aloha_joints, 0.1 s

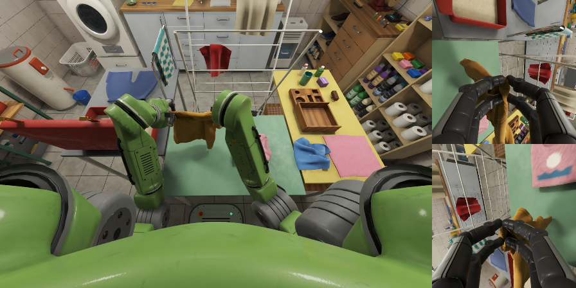R joints -35 -36 87 88 112 127 -17, 480 -36 1157, 67 0 -75, -74 8 -66, 0, tips 19 -9 145, 18 5 144, -18 9 144, -18 -7 145. L joints -3 -39 74 112 130 133 -51, 466 186 1158, 67 -1 -74, 74 -7 67, 0, tips 18 9 144, 18 -6 143, -18 -6 143, -18 10 144. Torso joints 768. Base. Head 0 62. Camera 96 1 1596, 47 0 -88, 0 -100 0
[-0.047, -0.683, 1.300, 1.950, 2.268, 2.313, -0.888, 0.00, 0.018, 0.009, 0.144, 0.018, -0.006, 0.143, -0.018, -0.006, 0.143, -0.018, 0.010, 0.144, -0.611, -0.632, 1.513, 1.537, 1.953, 2.213, -0.304, 0.00, 0.019, -0.009, 0.145, 0.018, 0.005, 0.144, -0.018, 0.009, 0.144, -0.018, -0.007, 0.145, 0.768, 0.000, 0.000, 0.000, 0.001, 1.083]

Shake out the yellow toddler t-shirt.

[-0.040, -0.648, 1.312, 1.987, 2.275, 2.296, -0.866, 0.00, 0.018, -0.011, 0.133, 0.018, 0.020, 0.127, -0.018, 0.021, 0.126, -0.018, -0.019, 0.127, -0.654, -0.626, 1.538, 1.567, 1.896, 2.182, -0.312, 0.00, 0.018, 0.013, 0.132, 0.018, -0.023, 0.125, -0.018, -0.022, 0.125, -0.018, 0.024, 0.125, 0.769, 0.000, 0.000, 0.000, 0.000, 1.082]
